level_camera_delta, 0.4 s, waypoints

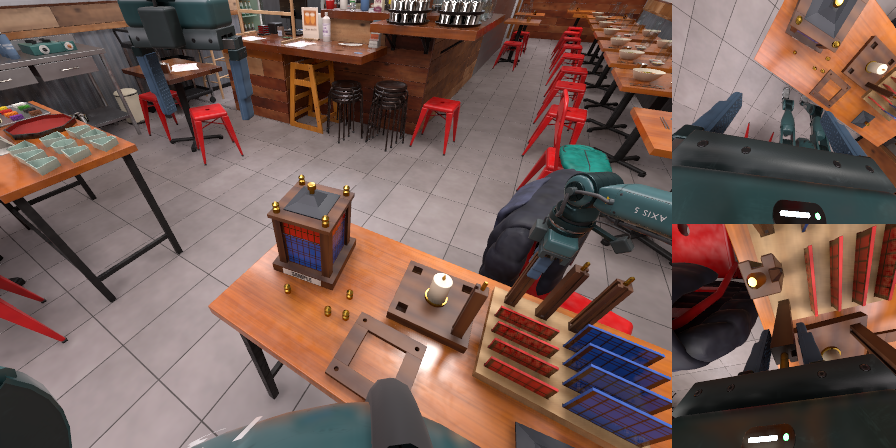R 447 485 401, 0 100 1, -53 1 -85, 35. L -183 136 402, 0 100 0, 99 0 -17, 110. Base. Camera 646, 0 66 75, 100 0 0

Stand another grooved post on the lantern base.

R500500500500500500466 B500500500
